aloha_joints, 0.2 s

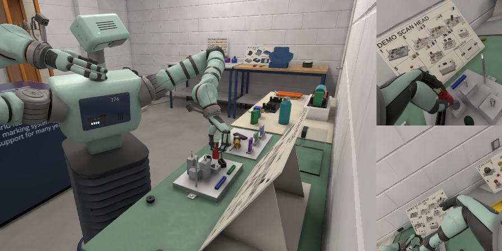R joints 84 82 -21 134 108 -66 143, 401 -76 399, 3 95 -30, 98 -8 -16, 81, tips 13 -10 103, 18 89 104, 3 90 105. L joints -44 125 51 129 76 -53 114, 471 257 104, 8 -27 -96, -96 -27 0, 18, tips 12 -23 104, 20 -53 106, 5 -53 105. Torso joints 186. Base. Camera 1022 -229 469, -78 52 -36, 56 83 -2
[-0.773, 2.185, 0.898, 2.250, 1.329, -0.925, 1.989, 0.22, 0.012, -0.023, 0.104, 0.020, -0.053, 0.106, 0.005, -0.053, 0.105, 1.466, 1.428, -0.362, 2.333, 1.882, -1.146, 2.501, 1.00, 0.013, -0.010, 0.103, 0.018, 0.089, 0.104, 0.003, 0.090, 0.105, 0.186, 0.000, 0.000, 0.000]

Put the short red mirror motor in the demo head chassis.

[-0.827, 2.227, 0.883, 2.252, 1.220, -0.863, 2.051, 0.03, 0.013, -0.031, 0.102, 0.020, -0.048, 0.105, 0.005, -0.050, 0.104, 1.466, 1.428, -0.361, 2.333, 1.882, -1.145, 2.501, 1.00, 0.013, -0.010, 0.103, 0.018, 0.089, 0.104, 0.003, 0.090, 0.105, 0.186, 0.000, 0.000, 0.000]
